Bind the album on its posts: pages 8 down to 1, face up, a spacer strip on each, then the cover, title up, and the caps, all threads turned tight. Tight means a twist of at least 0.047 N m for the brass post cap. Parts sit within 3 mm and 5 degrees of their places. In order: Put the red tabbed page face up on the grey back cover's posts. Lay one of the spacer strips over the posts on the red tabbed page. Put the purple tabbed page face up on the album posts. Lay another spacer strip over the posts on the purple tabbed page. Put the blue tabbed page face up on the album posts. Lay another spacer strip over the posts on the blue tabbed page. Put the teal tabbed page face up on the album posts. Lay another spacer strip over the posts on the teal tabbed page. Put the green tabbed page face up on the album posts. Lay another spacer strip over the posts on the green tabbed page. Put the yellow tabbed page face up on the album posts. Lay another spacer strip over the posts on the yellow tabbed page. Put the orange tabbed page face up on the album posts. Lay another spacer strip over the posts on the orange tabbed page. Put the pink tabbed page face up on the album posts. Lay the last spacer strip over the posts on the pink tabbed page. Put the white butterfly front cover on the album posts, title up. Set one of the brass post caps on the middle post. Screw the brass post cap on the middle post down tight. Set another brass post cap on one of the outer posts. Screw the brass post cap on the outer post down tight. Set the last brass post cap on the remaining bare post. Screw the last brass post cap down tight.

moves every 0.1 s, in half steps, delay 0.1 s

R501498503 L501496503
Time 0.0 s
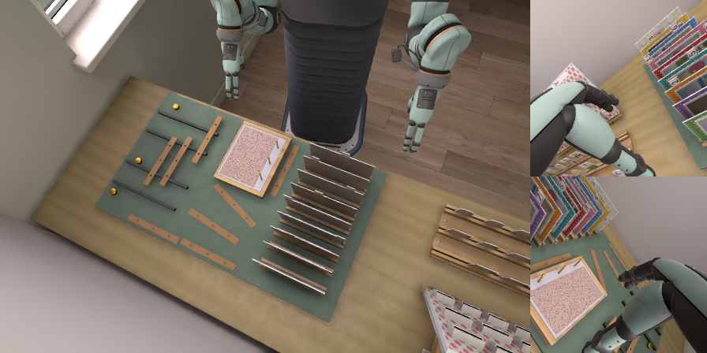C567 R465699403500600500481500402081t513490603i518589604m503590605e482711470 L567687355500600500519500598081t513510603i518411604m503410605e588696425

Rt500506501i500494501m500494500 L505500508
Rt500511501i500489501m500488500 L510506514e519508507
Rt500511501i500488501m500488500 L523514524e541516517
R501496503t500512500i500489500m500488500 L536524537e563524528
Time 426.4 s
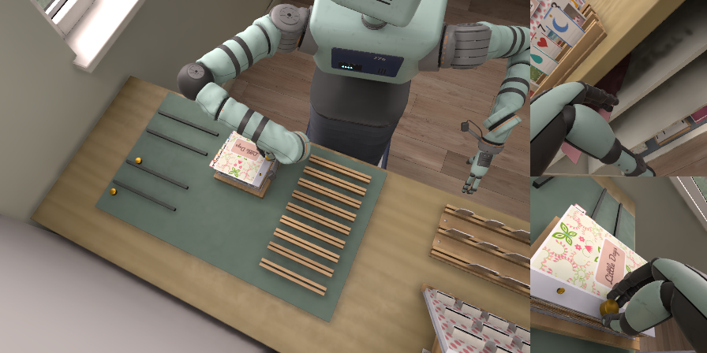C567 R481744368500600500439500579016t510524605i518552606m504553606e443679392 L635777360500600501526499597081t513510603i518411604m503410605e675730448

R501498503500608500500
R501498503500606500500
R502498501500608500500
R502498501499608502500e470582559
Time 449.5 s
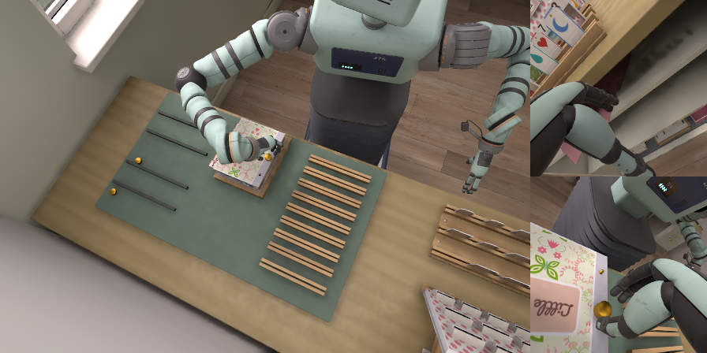C567 R481741368500600501582500557030t513518605i517560606m503561605e428710414 L635777360500600501526499597081t513510603i518411604m503410605e675730448

R501508503497490501500
R501504503499496502500
hold
hold
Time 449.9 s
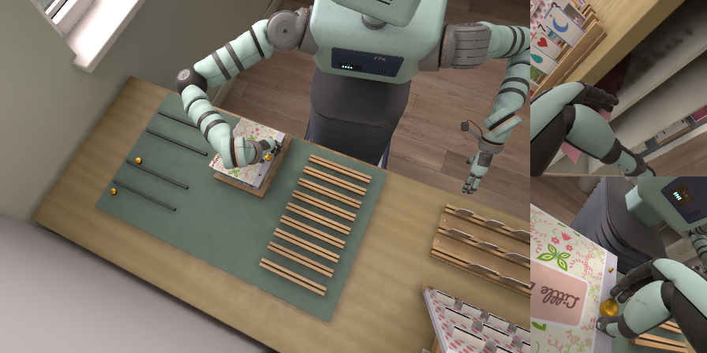C567 R481744368500600500576500564030t513518605i517560606m503561605e429710412 L635777360500600501526499597081t513510603i518411604m503410605e675730448

hold
Rt500505500i500494500m500495500
hold
Rt500506500i500493500m500495500
Rt500505500i500493500m500495500
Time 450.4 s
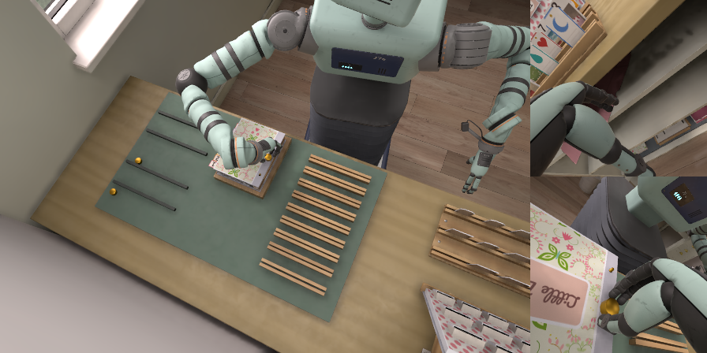C567 R481744368500600500576500565022t513522605i517555606m503557605e429710412 L635777360500600501526499597081t513510603i518411604m503410605e675730448

Rt500505500i500498500m500495500
Rt500500499i500499499m500495500
Rt500502499i500497499m500499500
Rt500507498i500491498m500499499
Rt501512497i500489497m500498498
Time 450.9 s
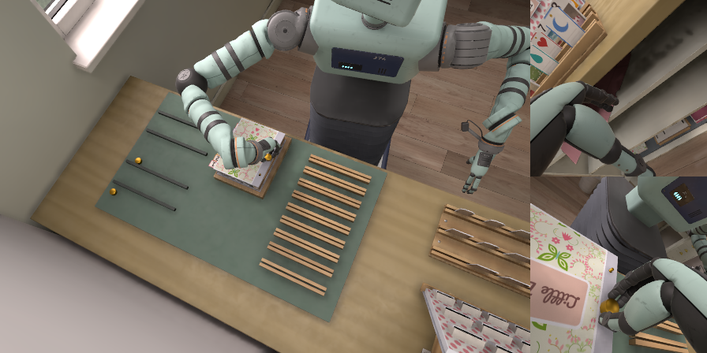C567 R481744368500600500576500564017t513523605i518554606m503553606e429710412 L635777360500600501526499597081t513510603i518411604m503410605e675730448

hold
R500498500500504500500m500497499
R500498500500512500500
R500498500500524500500t501511497
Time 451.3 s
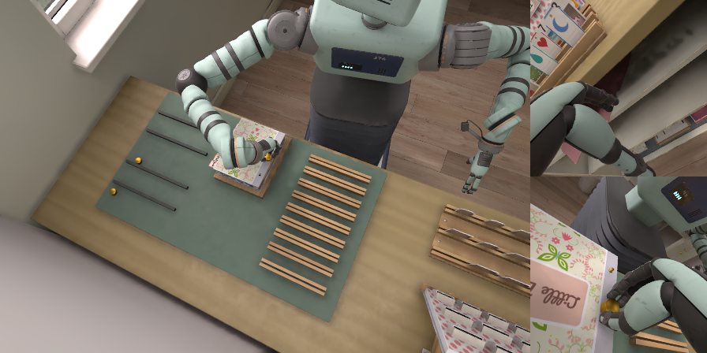C567 R481744368500600500577500564015t513525604i519552606m503553605e429710413 L635777360500600501526499597081t513510603i518411604m503410605e675730448

R502498501500536500500t501512497i498489497m501496499
R501498503500546500500t501514496i498488496e496532533
R499498502500552500500
R500498500500554500500
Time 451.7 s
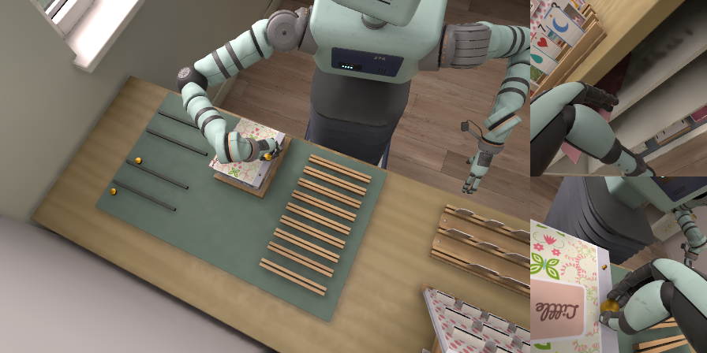C567 R481744368500600500591500542015t513525604i518552606m504553605e428714418 L635777360500600501526499597081t513510603i518411604m503410605e675730448

R500498500498554499500m500496498
R500498500498542499500
R500498500500520500500
hold
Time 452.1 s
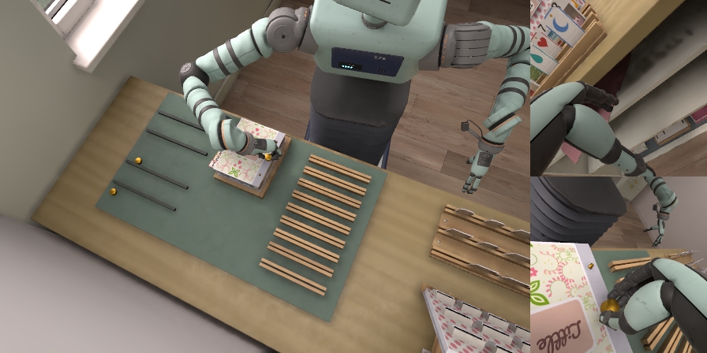C567 R481744368500600500600500505015t513525604i518552606m504553605e427720426 L635777360500600501526499597081t513510603i518411604m503410605e675730448

hold
R500498500500512500500
R499498502500526500500
R499496502499530502500
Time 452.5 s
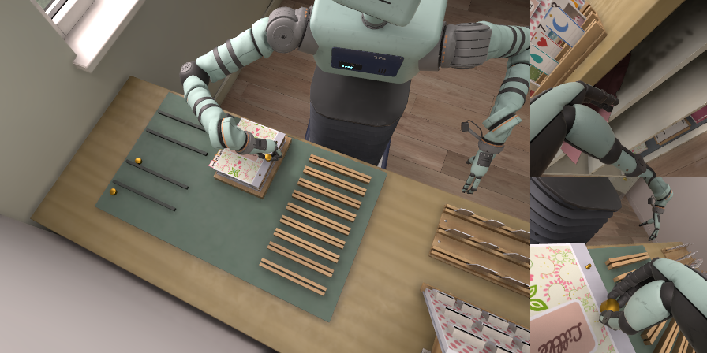C567 R481744368500600500600500499015t513525604i518552606m504552605e427721427 L635777360500600501526499597081t513510603i518411604m503410605e675730448

R500496500500530500500
R500498500500518500500
R499498502
hold
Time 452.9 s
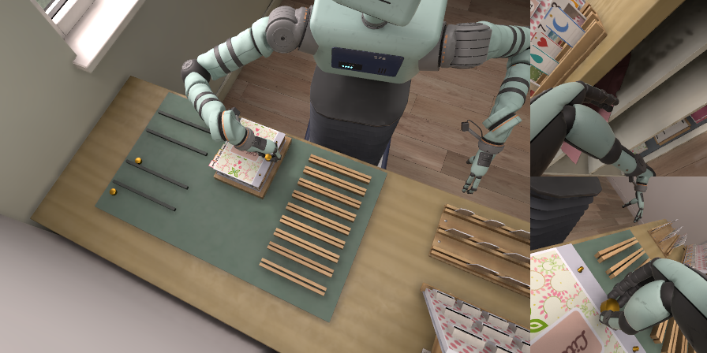C567 R481744368500600500598500479015t513525604i518553606m503553605e427723431 L635777360500600501526499597081t513510603i518411604m503410605e675730448

hold
R499498502500516500500
R500498500500530500500
R499498502498536499500
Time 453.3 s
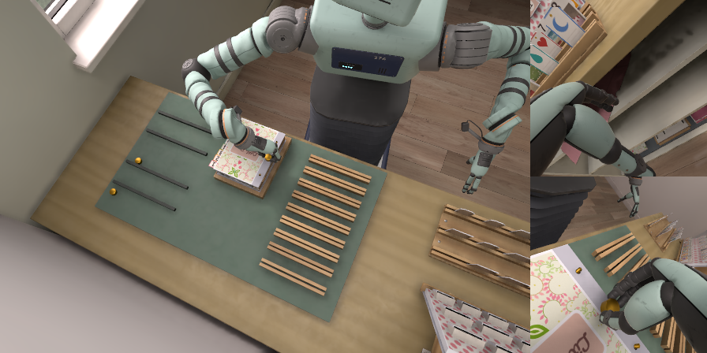C567 R481744368500600501596500471015t513525604i518553606m503553605e427723433 L635777360500600501526499597081t513510603i518411604m503410605e675730448

R499498502498534499500e505520518
R500498500500520500500
hold
hold
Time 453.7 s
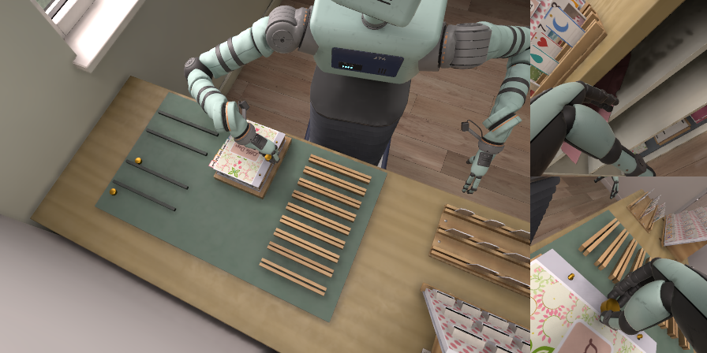C567 R481744368500600500588500453015t513525604i518552606m503553605e427727436 L635777360500600501526499597081t513510603i518411604m503410605e675731447

R499498502499524502500
R499498502499550502500
R499498502500560500500t501512497
R499498502500556500500
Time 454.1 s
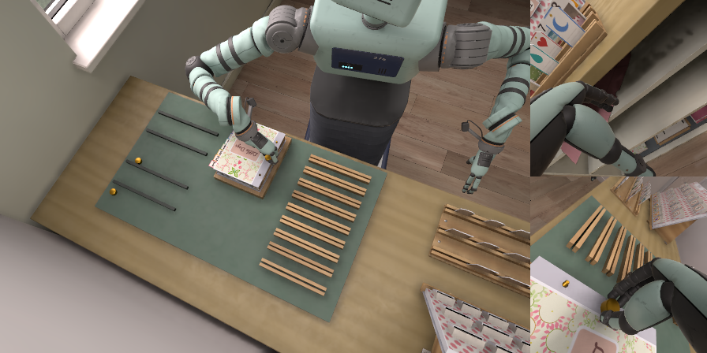C567 R481744368500600500574500433015t513526604i518553606m503553605e428728439 L635777360500600501526499597081t513510603i518411604m503410605e675730447

R499496502500534500500
hold
R497498501t504513496i499489496
hold
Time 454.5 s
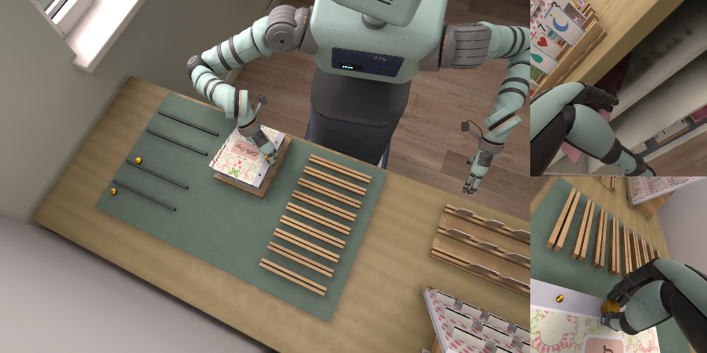C567 R481744368500600500559500419015t511525604i518552606m503553605e428729441 L635777360500600501526499597081t513510603i518411604m503410605e675731447

R499498502500500500500
hold
Rt505513497
hold
Rt505511497i499491498m500496499
Rt502505499i500496499m500498500
Rt500500499i500501500m500501500
Rt500499500
Rt500498500i500502500m500502500
Rt500498500i500502500m500502500
Rt500496500i500504500m500504500
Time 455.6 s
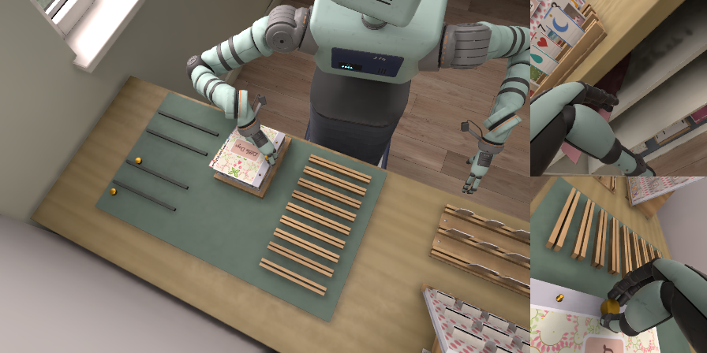C567 R481744368500600500559500419019t511523605i518555606m503555605e428730441 L635777360500600501526499597081t513510603i518411604m503410605e675731448

Rt501496500i499506499m500504500
Rt502497500i499504499
Rt502499500m500501500
hold
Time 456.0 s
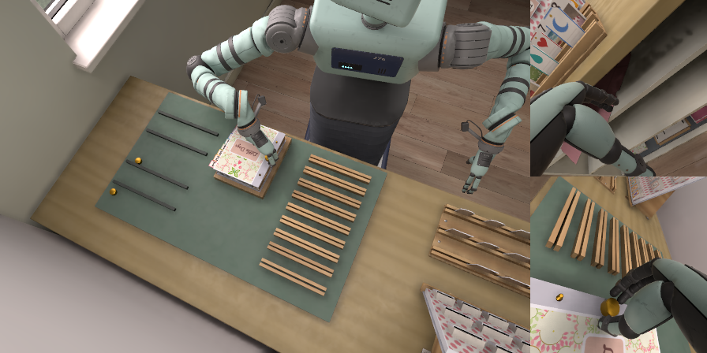C567 R481744368500600500559500419028t512519605i517559605m503559605e428730441 L635777360500600501526499597081t513510603i518411604m503410605e675730448

R499496502500490500500
R499496502499474502500
R499498502499444502500
R499498502500414500500
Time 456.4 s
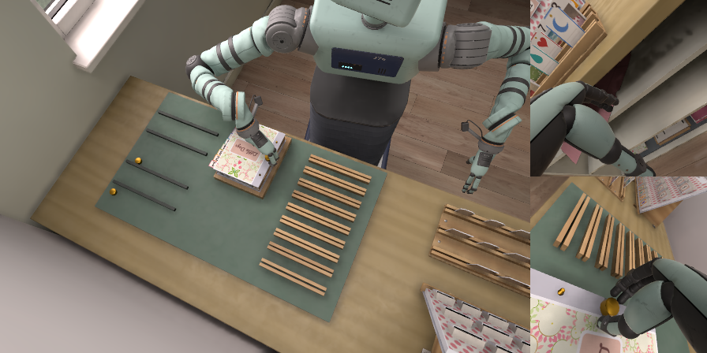C567 R481744368499600500570501429028t512519605i517560605m503559605e428729440 L635777360500600501526499597081t513510603i518411604m503410605e675730448

R500498500501402498500
R500498500500400500500
R499496502498420499500
R501494503498448499500
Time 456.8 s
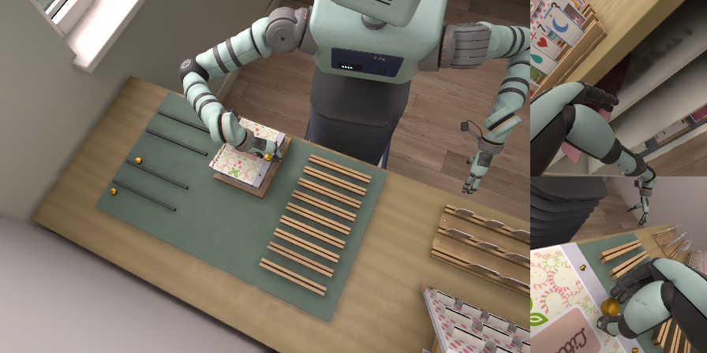C567 R481744368500600500600500493028t512519605i517560605m503559605e426721430 L635777360500600501526499597081t513510603i518411604m503410605e675731448

R501496503500472500500
hold
hold
Rt500502500i500499500m500498500
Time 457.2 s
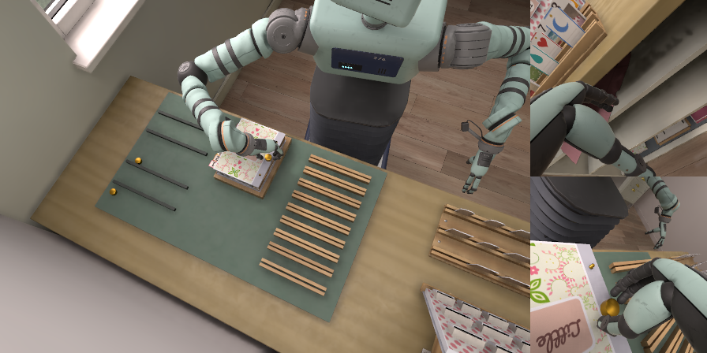C567 R481744368500600500599500511028t512519605i517560605m503559605e426718425 L635777360500600501526499597081t513510603i518411604m503410605e675730448

Rt500506500i500495500m500495500
Rm500495500
Rt500505500i500495500m500495500
Rt500504500i500495500m500495500
Rt500499500i500499500m500497500
Rt500505498i500497499m500499499
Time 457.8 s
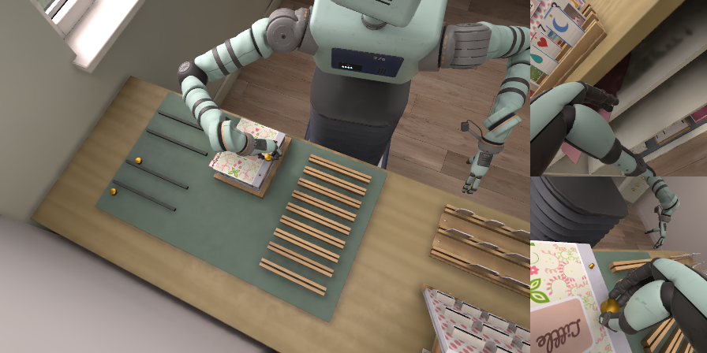C567 R481744368500600500599500510017t513524605i517554606m503553606e426718425 L635777360500600501526499597081t513510603i518411604m503410605e675730448

Rt501511497i500495498m500498498
Rt501515496i500492498m500496498
R499498502500504500500i500492498
R499498502499512502500t501513496m501495498e503514507
R502496501499522502500i499491497
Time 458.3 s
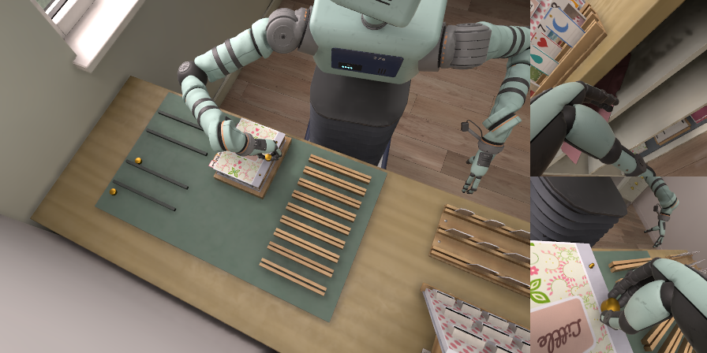C567 R481744368500600500600500508015t513526604i518554605m503554605e426718426 L635777360500600501526499597081t513510603i518411604m503410605e675730448

R502498501500530500500
R501498503500536500500
R499498502500540500500
R500498500500528500500
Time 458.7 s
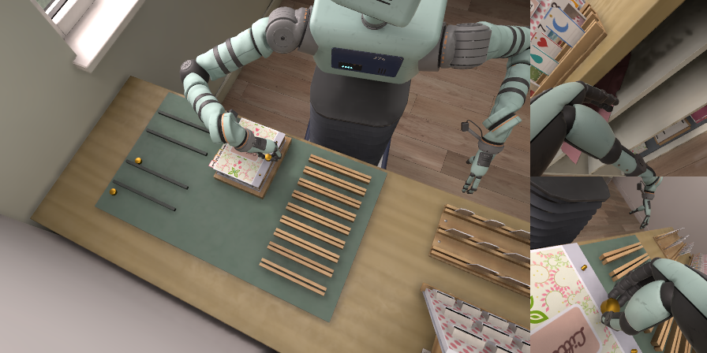C567 R481744368499600500599501484015t511526604i518553605m504554605e427721430 L635777360500600501526499597081t513510603i518411604m503410605e675730448

Rt505513496i499492498
hold
hold
R500496500500514500500
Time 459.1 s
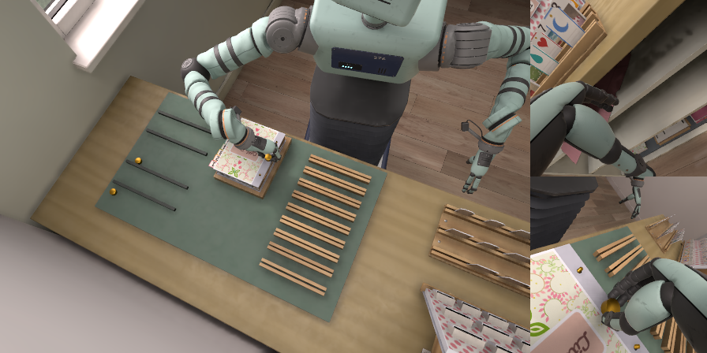C567 R481744368500600500597500476015t511526604i518553605m504554605e427723432 L635777360500600501526499597081t513510603i518411604m503410605e675731447

R500496500500528500500
R500498500498532499500
R500498500498530499500t507513496
R500496500500518500500
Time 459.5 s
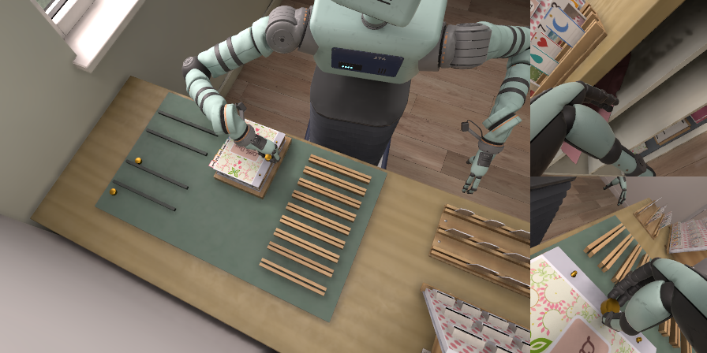C567 R481744368500600500591500458015t510526604i518553605m504554605e427724435 L635777360500600501526499597081t513510603i518411604m503410605e675730447

hold
hold
R499498502499512502500t509514496m499495498
R499498502499522502500
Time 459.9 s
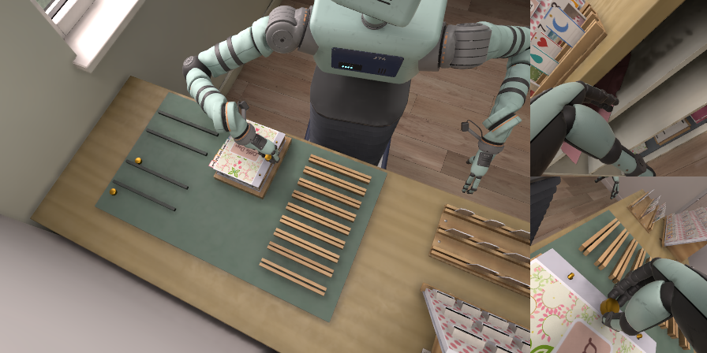C567 R481744368500600500588500453015t510526604i518553605m504553605e427725436 L635777360500600501526499597081t513510603i518411604m503410605e675730448

R499498502500524500500
R500498500500526500500
R500498500500526500500
R499498502500524500500
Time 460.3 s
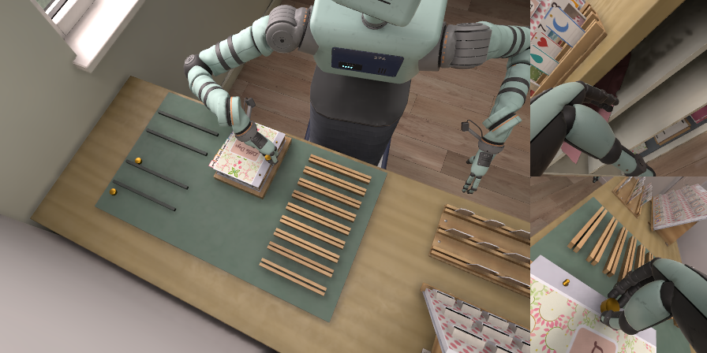C567 R481744368500600500578500437015t512526604i518553605m503553605e427726439 L635777360500600501526499597081t513510603i518411604m503410605e675730448

hold
hold
R498498499500502500500
hold
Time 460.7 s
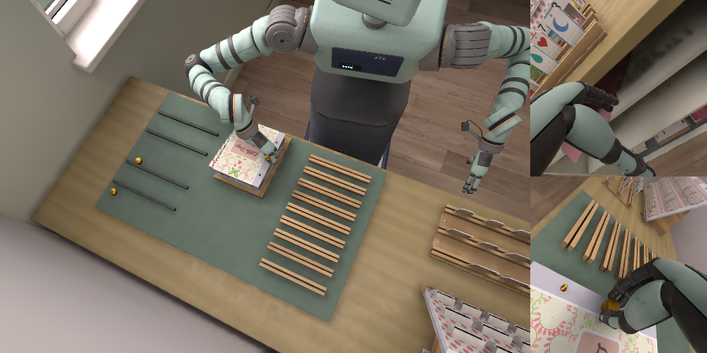C567 R481744368500600500572500431014t514526604i518553605m503553605e427727440 L635777360500600501526499597081t513510603i518411604m503410605e675731447

hold
R499498502
Rt504513496i499492497m501495499
hold
hold
R499498502
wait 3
Rt503512496
Rt501506498i500496499m500497499
R498498499t501500500i500501500m500501500
Rt501499500
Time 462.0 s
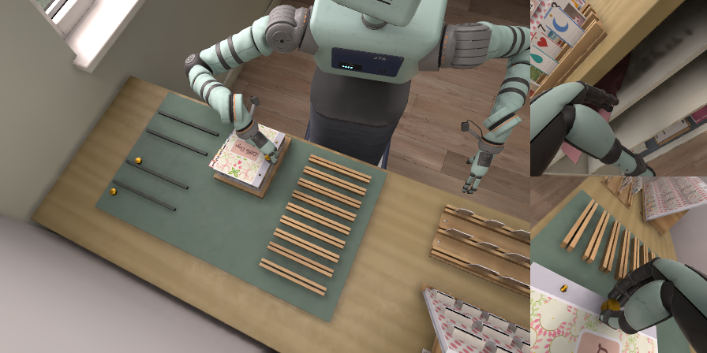C567 R481744368500600500572500431015t513526604i518553605m503554605e427727440 L635777360500600501526499597081t513510603i518411604m503410605e675730448

R497498501t501499500i500502500m500502500
Rt500498500i500502500m500503500
Rt500497500i500503500m500504500
Rt500494500i499506500m500505500
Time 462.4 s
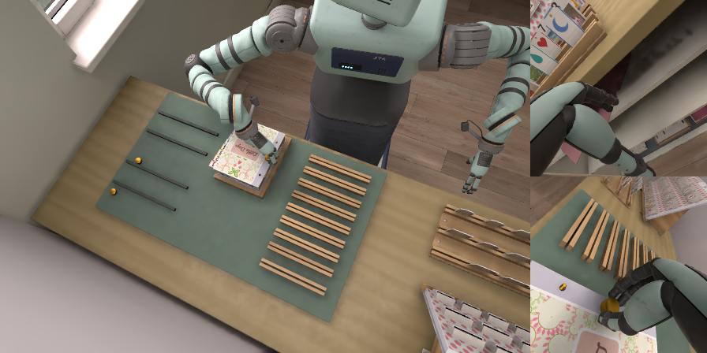C567 R481744368500600500572500430019t514524605i518556605m503556606e427727440 L635777360500600501526499597081t513510603i518411604m503410605e675730448

Rt499495500
Ri500503500
hold
R501496503
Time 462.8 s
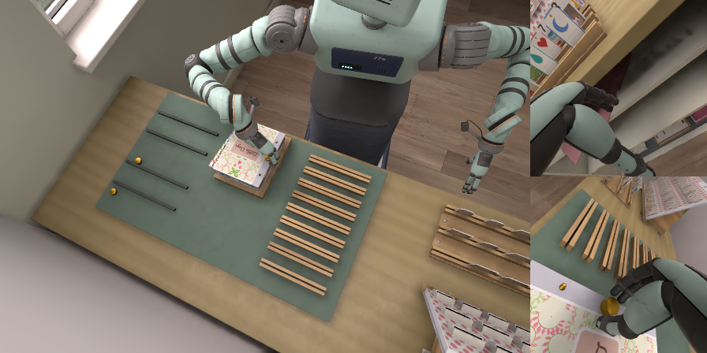C567 R481744368500600500572500430030t513518605i518561605m503561606e427727440 L635777360500600501526499597081t513510603i518411604m503410605e675730448

R502494501
R502486501
R499478502
R499472502
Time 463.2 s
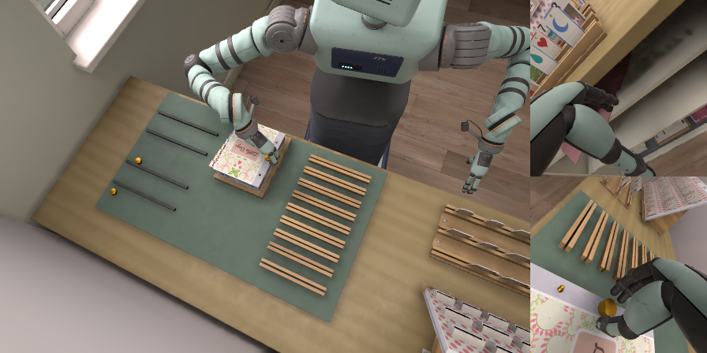C567 R481742368500600500572500430030t513518605i518561605m503561606e427727439 L635777360500600501526499597081t513510603i518411604m503410605e675730448

R501468503
R502472501
R502480501
R501488503500492500500
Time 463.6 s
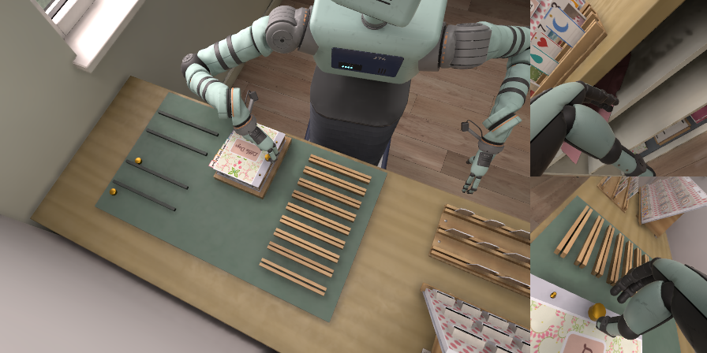C567 R481737368500600500572500430030t513518605i518561605m503561606e426724437 L635777360500600501526499597081t513510603i518411604m503410605e675730448

R499492502500478500500
R499496502500454500500
R501498503500426500500
R502498501500410500500
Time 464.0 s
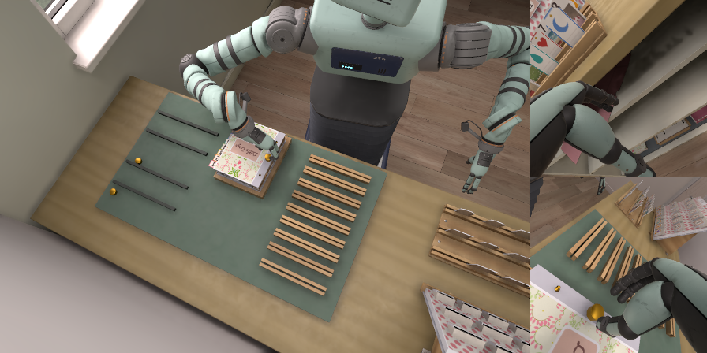C567 R481736368499600500588501452030t513518605i518561605m503561606e426721435 L635777360500600501526499597081t513510603i518411604m503410605e675730448

R500498500498406499500e504472441
R499498502498406499500
R501496503500406500500
R502496501499406502500
